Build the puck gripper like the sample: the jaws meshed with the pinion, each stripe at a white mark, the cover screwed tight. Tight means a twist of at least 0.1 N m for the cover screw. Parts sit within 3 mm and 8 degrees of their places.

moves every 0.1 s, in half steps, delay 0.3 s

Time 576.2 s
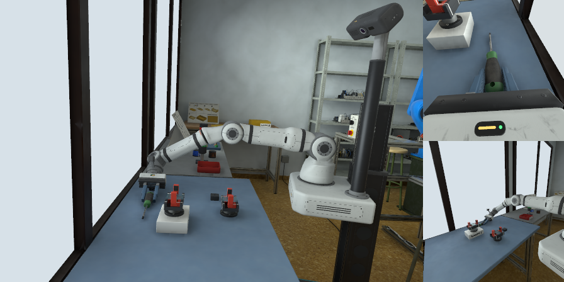C511 R443613518504550413400500496033e525546566

hold
R500486500
R500468500
R502438498502500500500
R506418498502498500500
R512398499504494500500
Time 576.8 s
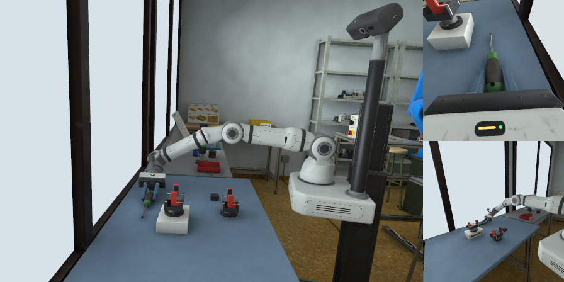C511 R442610518504550413400500496033e525543567

R518392499508488500500
R528388495514484501500
R536392494518478501500
R548396493522472503500
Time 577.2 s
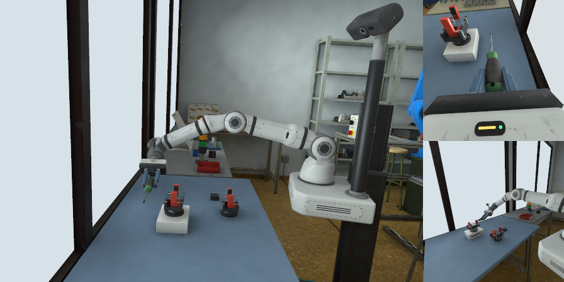C511 R444592518507553415400500492033e528529566

R558404493528466507500
R571410492533458512500
R579418490537452514500
R585432490541446518500
